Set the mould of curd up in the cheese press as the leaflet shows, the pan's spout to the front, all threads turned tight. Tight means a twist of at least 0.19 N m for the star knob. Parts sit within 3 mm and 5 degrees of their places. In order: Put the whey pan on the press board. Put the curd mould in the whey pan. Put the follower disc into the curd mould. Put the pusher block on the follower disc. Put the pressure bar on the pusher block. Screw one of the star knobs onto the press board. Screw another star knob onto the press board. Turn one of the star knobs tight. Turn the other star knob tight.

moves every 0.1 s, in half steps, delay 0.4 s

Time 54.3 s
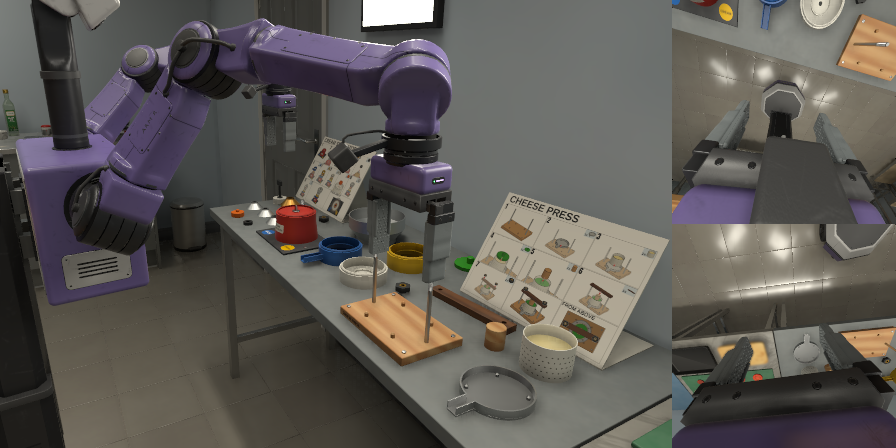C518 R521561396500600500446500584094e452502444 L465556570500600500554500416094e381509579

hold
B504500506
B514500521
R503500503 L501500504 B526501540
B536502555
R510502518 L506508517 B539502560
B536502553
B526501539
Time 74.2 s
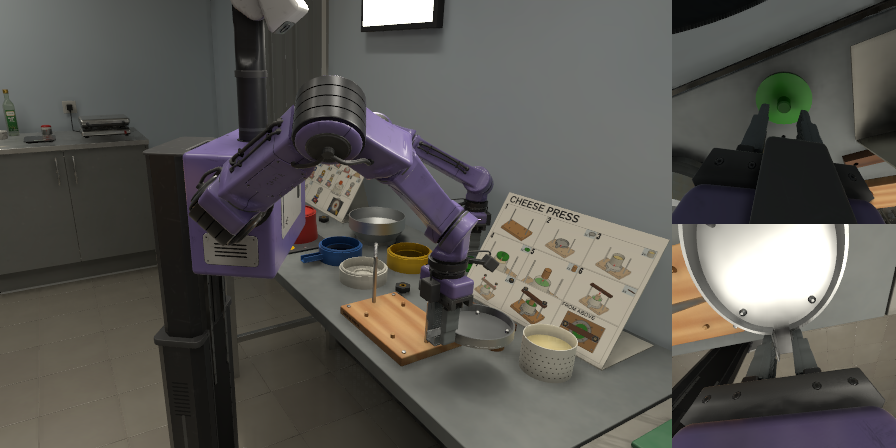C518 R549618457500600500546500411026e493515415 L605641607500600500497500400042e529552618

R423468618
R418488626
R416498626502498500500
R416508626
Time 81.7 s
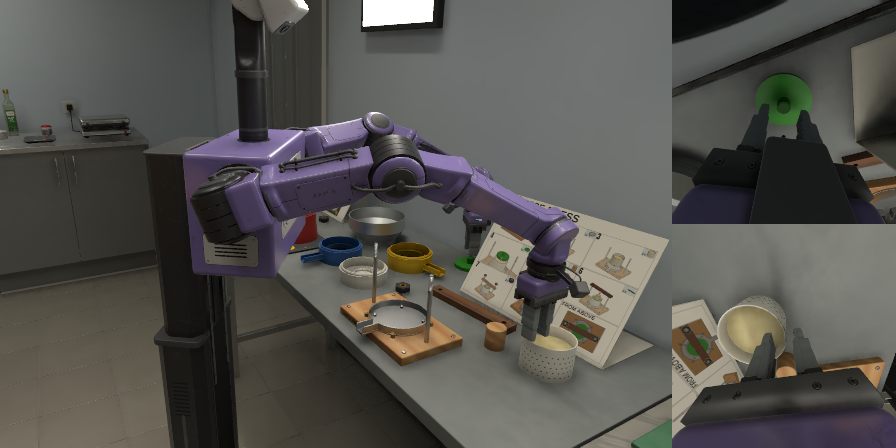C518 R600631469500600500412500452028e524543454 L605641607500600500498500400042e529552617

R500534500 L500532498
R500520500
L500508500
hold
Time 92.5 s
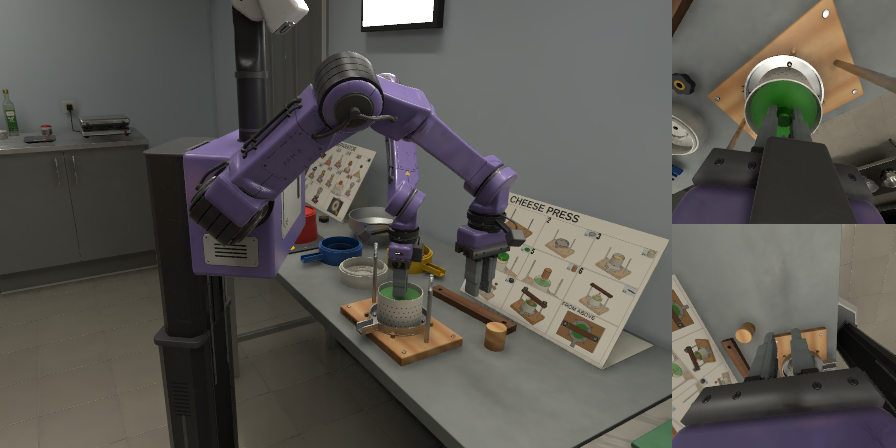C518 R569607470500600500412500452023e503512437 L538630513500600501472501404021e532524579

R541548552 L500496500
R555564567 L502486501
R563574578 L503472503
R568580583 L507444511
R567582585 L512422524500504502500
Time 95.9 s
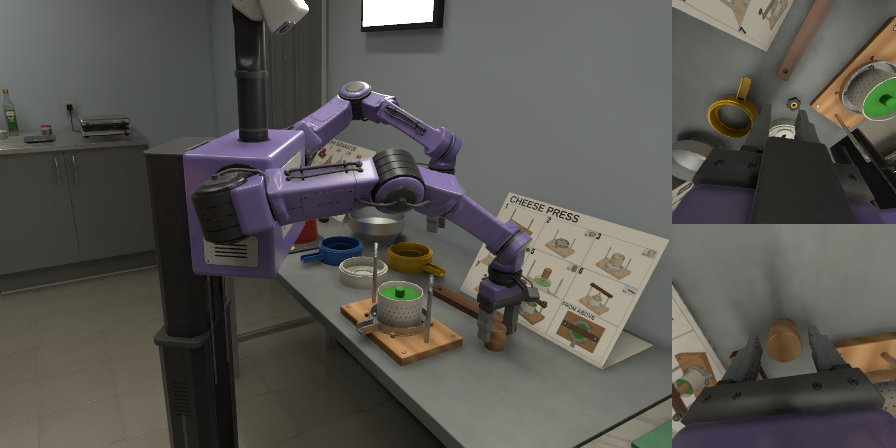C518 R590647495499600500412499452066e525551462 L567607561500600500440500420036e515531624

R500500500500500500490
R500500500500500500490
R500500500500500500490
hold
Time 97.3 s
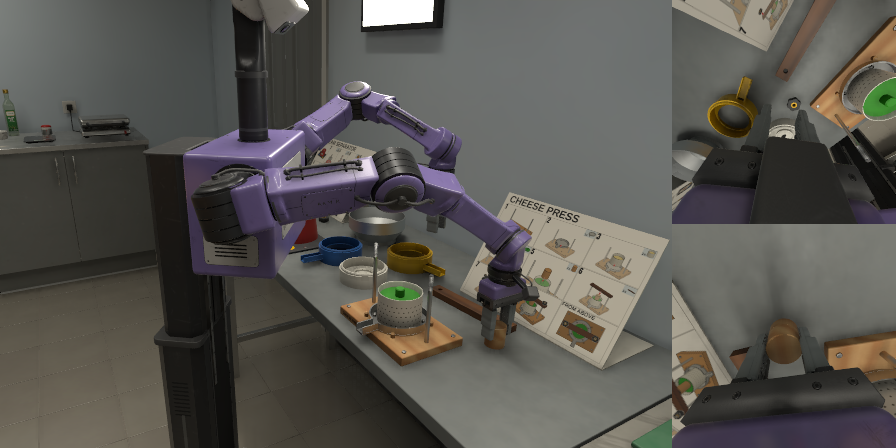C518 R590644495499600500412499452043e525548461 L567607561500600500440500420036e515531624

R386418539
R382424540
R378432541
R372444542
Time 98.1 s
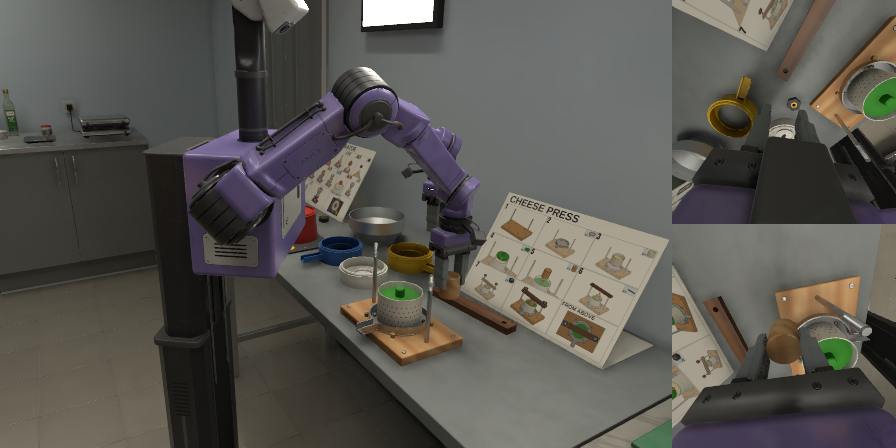C518 R562619505500600500412500452043e511517460 L567607561500600500440500420036e515531624

R452522515
R479522507
hold
hold
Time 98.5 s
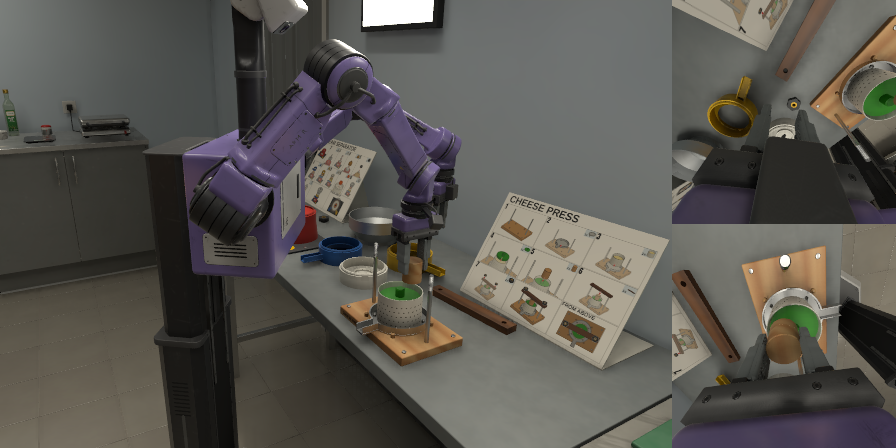C518 R541615512500600500412500452043e499506464 L567607561500600500440500420036e515531624

hold
hold
hold
hold
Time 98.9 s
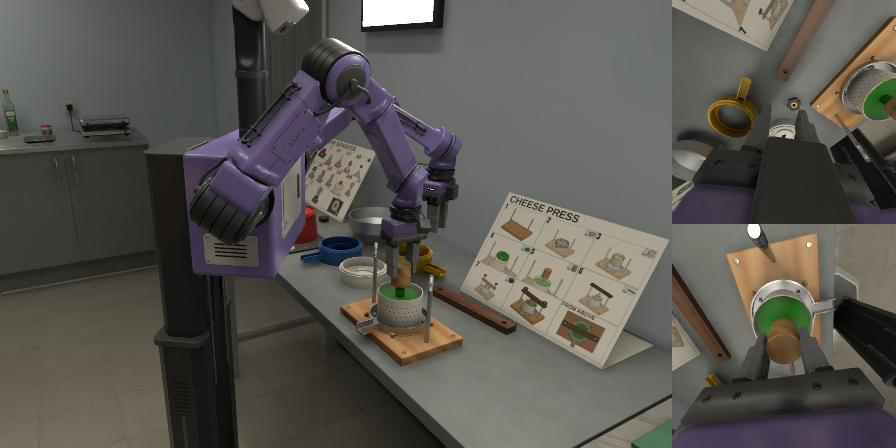C518 R538617513499600500412499452043e499506465 L567607561500600500440500420036e515531624

R502502500
R500506500
R500514500
R500522500
R500530500
R500532500
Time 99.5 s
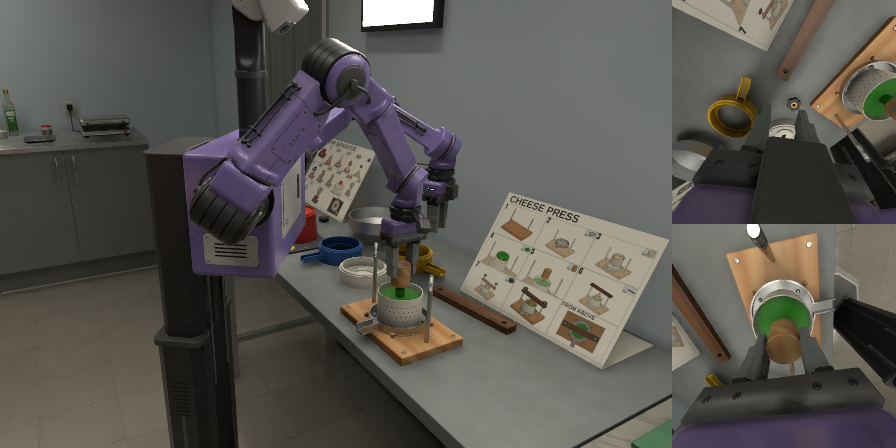C518 R538618513499600500412499452043e499506465 L567607561500600500440500420036e515531624

R500530500
R500524500
R500516500
hold
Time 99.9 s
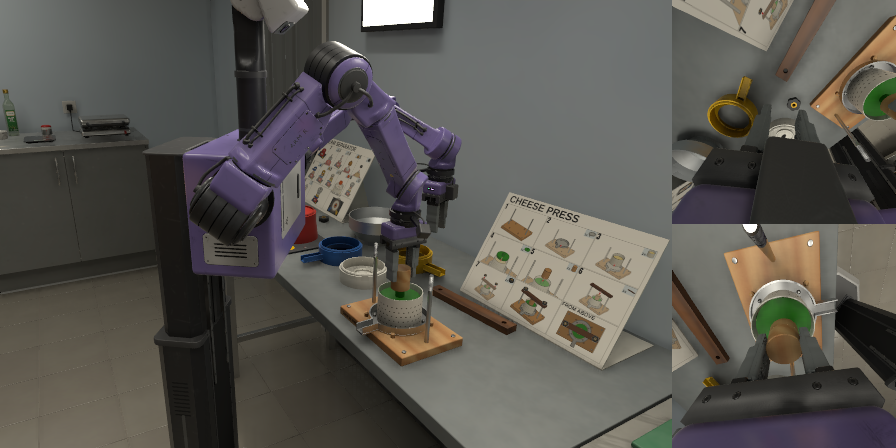C518 R538621513499600500412499452043e501508467 L567607561500600500440500420036e515531624

hold
hold
R500500500500500500515 L506508492500502500522
L512520483500506500500
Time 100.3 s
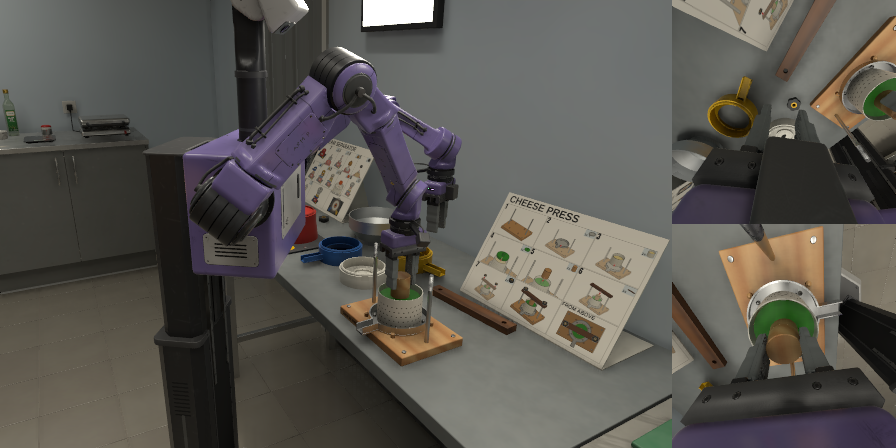C518 R538625513499600500412499452043e502510468 L567607561500600500440500420036e515531624

L527542465500512500500
R500496498 L540564450500520500500e558522450
R500484498 L553582434500526500500e573536432
R500468498 L560594422500530500500e578548420
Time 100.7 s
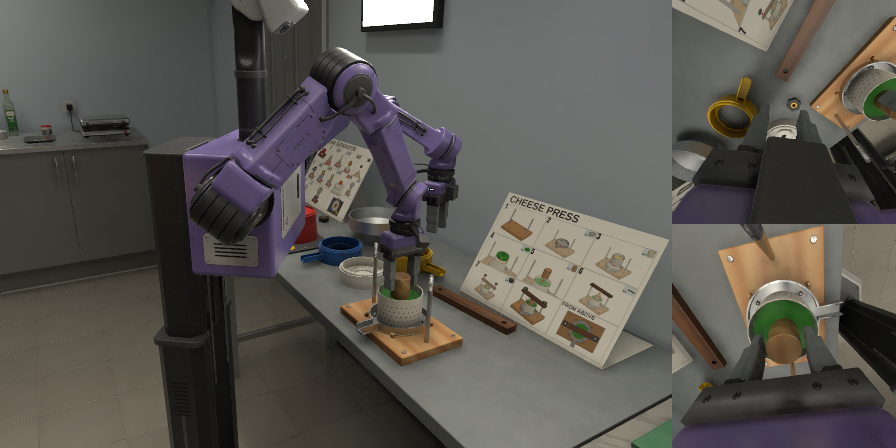C518 R538625513499600500412499452058e502510468 L567608560500600500440500420058e516531623

R498436490 L565600417500532498500
R493412477 L563604416498532499500
R481408443 L558602423498528499500
R468422407 L547598436498524499500
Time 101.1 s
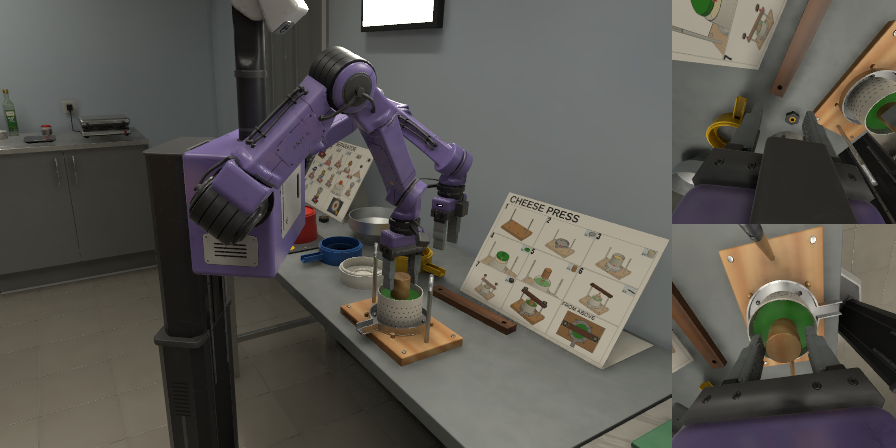C518 R538623513499600500412499452058e502509467 L575620551499600501430500428058e527535613

R459446376 L533580457500516498500e531558446
R455464360498500500500 L517560476500510498500e518544469
R453474357 L508534490
R451480359e423490380
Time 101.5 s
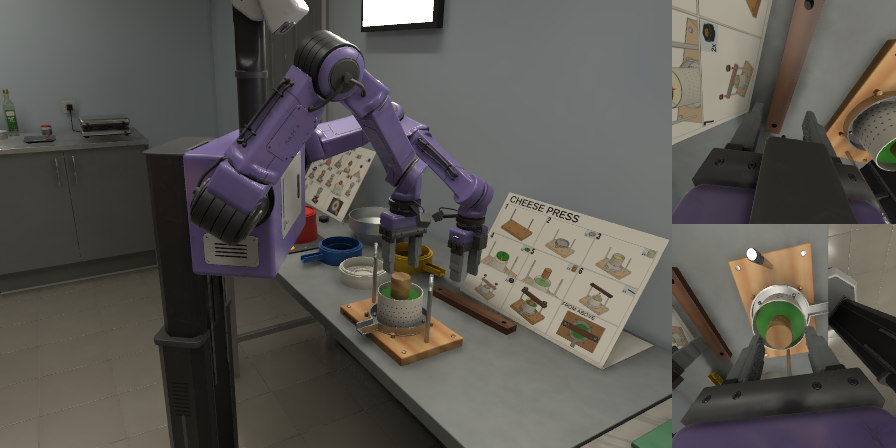C518 R536610506500600500412500452058e494501457 L584636539499600500420499441058e537546598

R452486365e431510362
R457498376500500500500e444532355 L500502500
R469514409e471540384
R481528445e494532430
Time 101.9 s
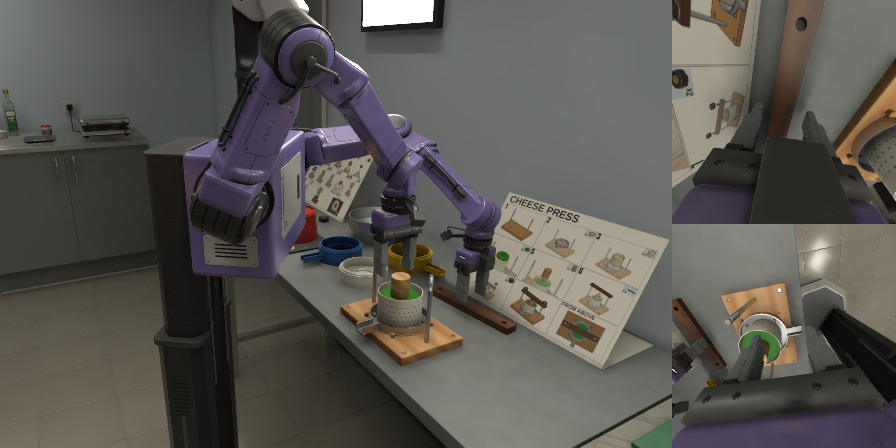C518 R529604484500600500412500452058e481496439 L587644536499600500417499444058e540551594

R493524477e508518472
Re509508494
hold
hold
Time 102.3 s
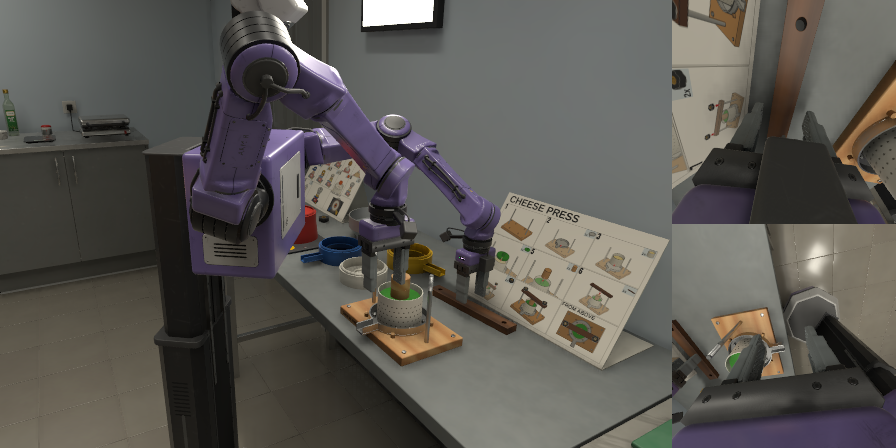C518 R523605467500600501412501452058e475502419 L586644535499600500417500444058e540551594

hold
R500502498
hold
L500504500
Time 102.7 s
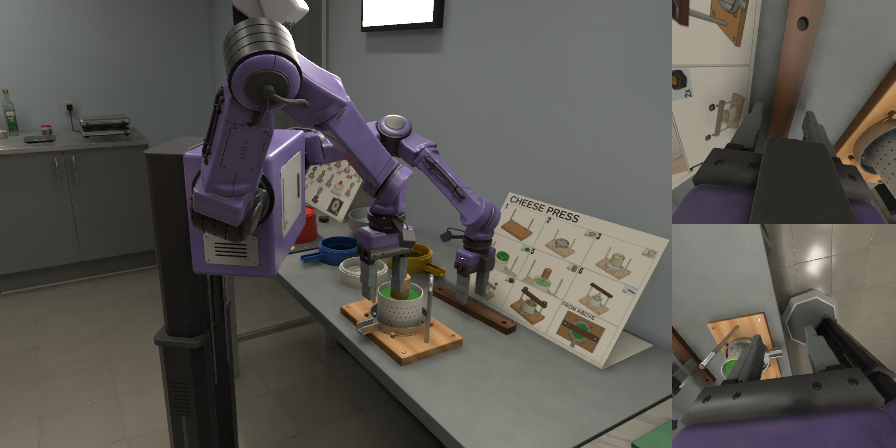C518 R523607467500600500412500452058e475502418 L587644536499600500417499444058e540551594

L500512500500500498500
L498522499
L500534498
L500538500
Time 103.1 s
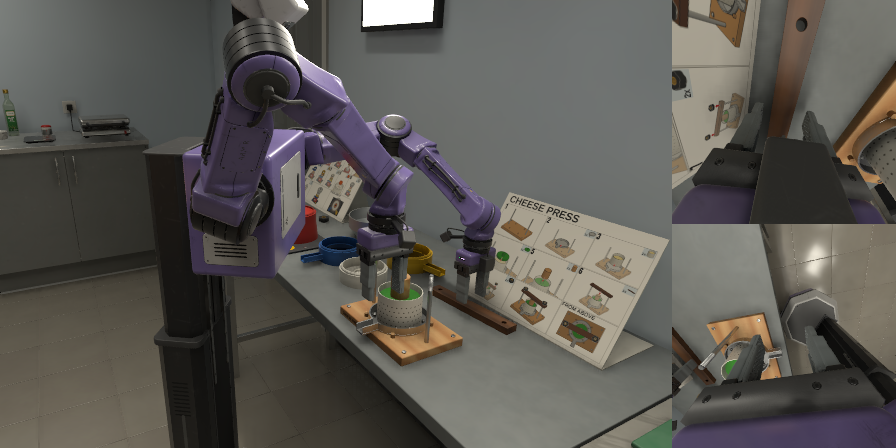C518 R523607467500600500412500452058e476502418 L587644536499600500417499444058e540551594

L500536500
L500526500
hold
hold
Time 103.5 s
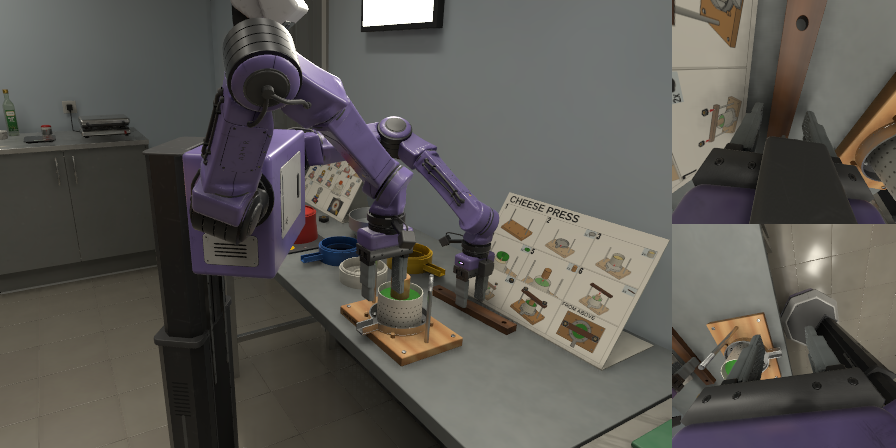C518 R523607467500600500412500452058e476502418 L587649536500600500417500444058e540553593

hold
L499500502500502500460
L500500502500502500460
L500500500500500500460
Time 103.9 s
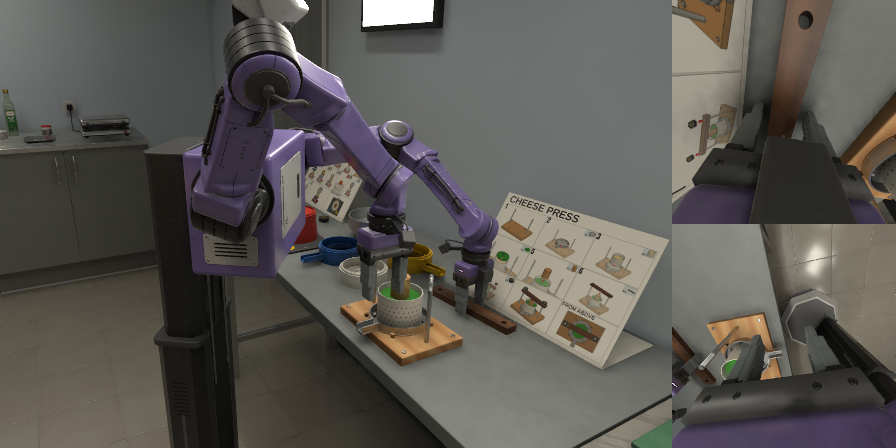C518 R523607467500600500412500452058e476502418 L587652536500600500417500444058e541555592

L500500500
hold
hold
L500500500500500500465
hold
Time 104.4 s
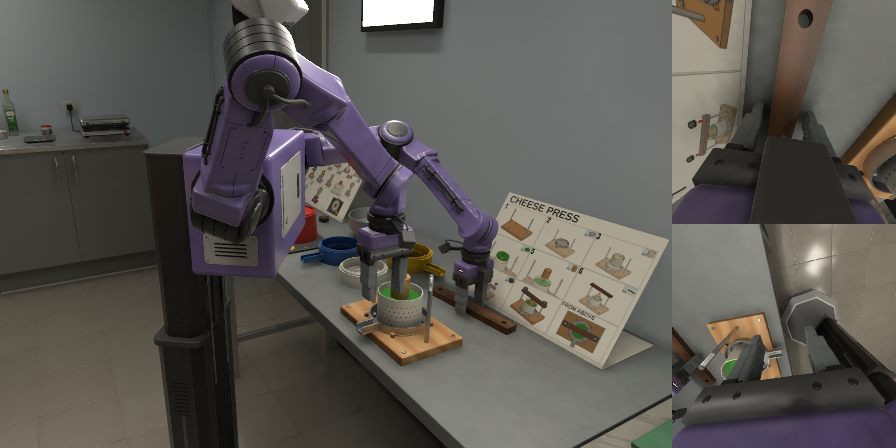C518 R523607467500600500412500452058e476502418 L587652536500600500417500445058e541555592

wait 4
L498488500e498500509
L496472499
L488444494
L476418487500502500500
L456400477500504500500
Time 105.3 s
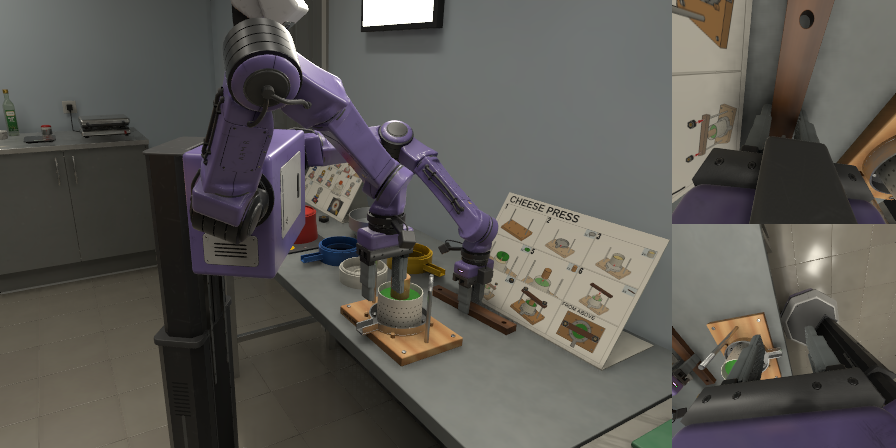C518 R523607467500600500412500452058e476502418 L587652536500600500417500444035e540555592

L436394470e480430519
L418396464500504500500e477432518
L410398459500506502500e475432514
L408400458e473432506
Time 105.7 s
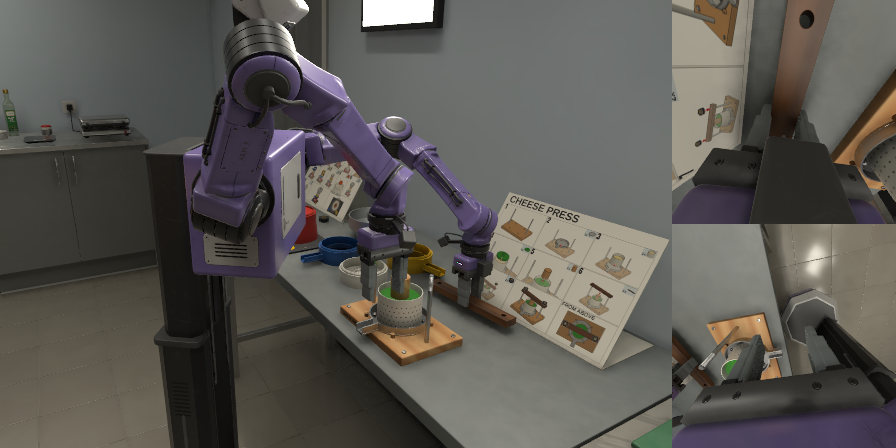C518 R523607467500600500412500452058e475503418 L585643535501600500417500445035e539548595

L408400458500506502500e471432500
L408400458e470434497
L406400456500506500500e468434495
L404404457e469438489
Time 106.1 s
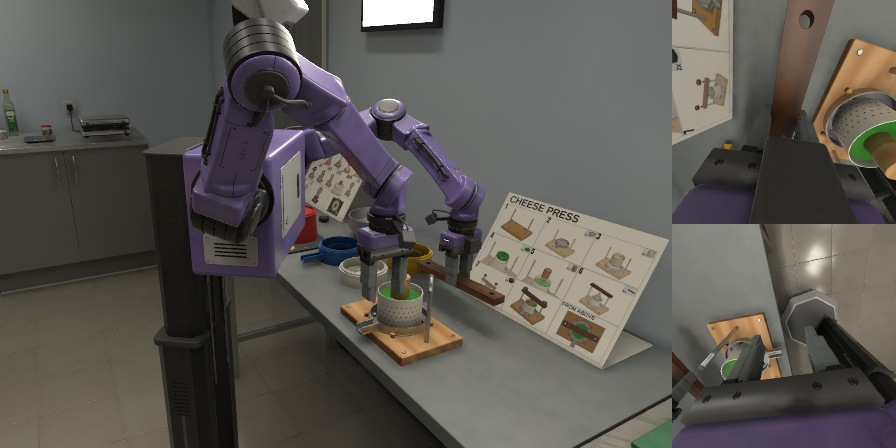C518 R523607467500600500412500452058e476503418 L572627529501600500415501447035e535537597

L401414453500506500500e469442482
L399440454500506502500e476452475
L404470457e485464469
L429500467500504502500e496482472
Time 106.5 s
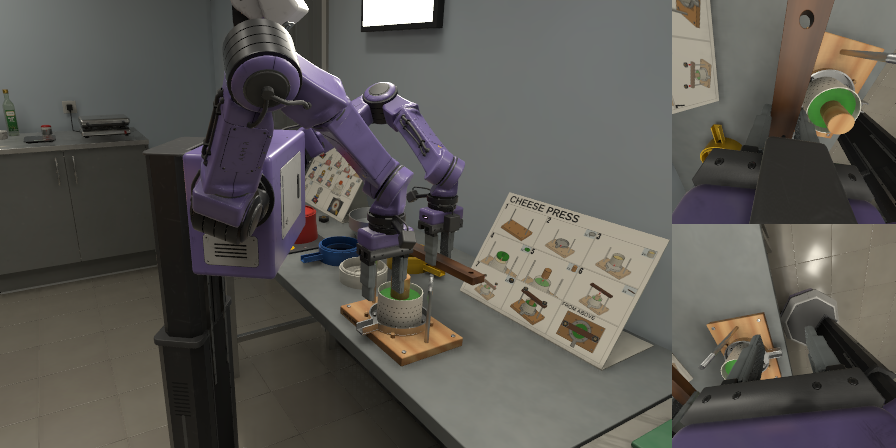C518 R523607467500600500412500452058e476503418 L557611522501600499414501449035e530526597

L459518481
L484520491
hold
hold
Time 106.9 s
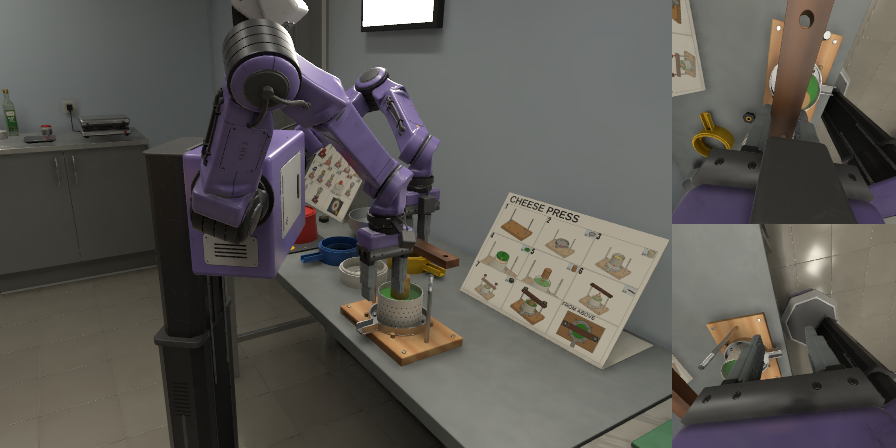C518 R523607467500600500412500452058e475503418 L543601516501600500413501451035e527520594

L498500500
hold
hold
hold
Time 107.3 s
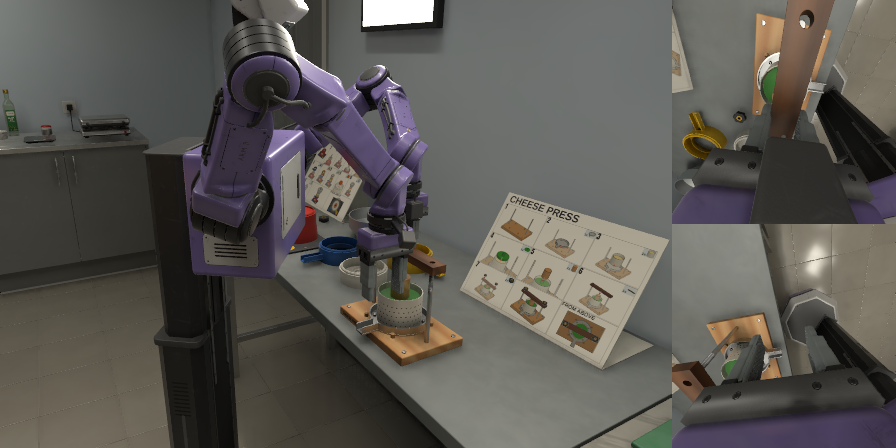C518 R523607467500600500412500452058e476503418 L538604513500600500412500452035e527520591

hold
L500502500
L500506500
L500510500500498500500
L500512502
L500512502
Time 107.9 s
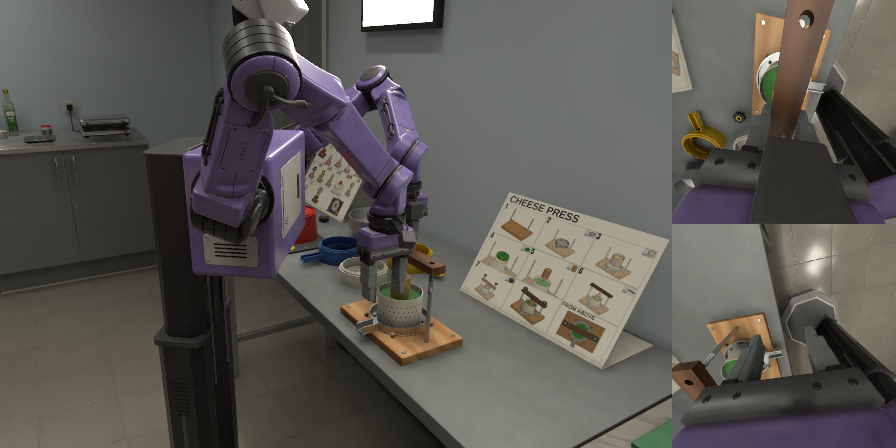C518 R523607467500600500412500452058e475503418 L538604513500600500412500452035e527520592

L500514500
L500514500
L500514500
hold
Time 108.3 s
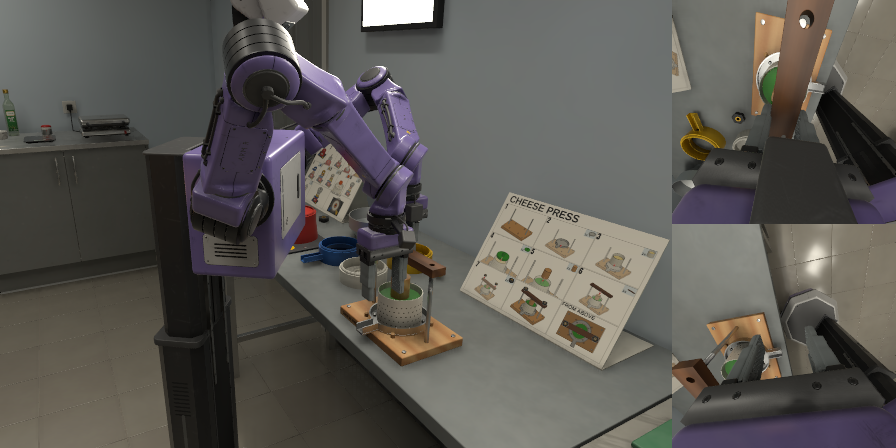C518 R523607467500600500412500452058e475503418 L538606513500600500412500452035e528520591

L500504500
hold
hold
R500488500 L500512500
